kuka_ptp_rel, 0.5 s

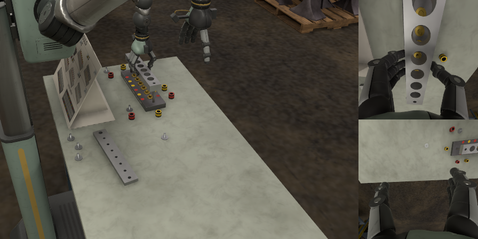R joints -36 138 48 111 -76 35 59, 487 -274 417, 0 0 -100, 0 100 0, 126, tips 0 -75 145, 23 74 147, 0 74 147, -23 74 147. L joints 94 32 -118 112 -64 -6 -12, 451 150 118, 0 -1 -100, 100 2 0, 46, tips 0 32 145, 23 -32 147, 0 -32 146, -23 -32 147. Torso joints 880. Base. Camera -77 -1306 1008, 36 71 -60, 91 -41 6

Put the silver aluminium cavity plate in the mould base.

R: PTP_REL {A1 -0.05, A2 0.04, A3 -0.04, A4 -0.11, A5 0.02, A6 0.01, A7 -0.07}
L: PTP_REL {A1 -2.24, A2 -0.74, A3 -0.70, A4 -1.94, A5 1.42, A6 -1.52, A7 -1.22}
L: GRIP(31.4)
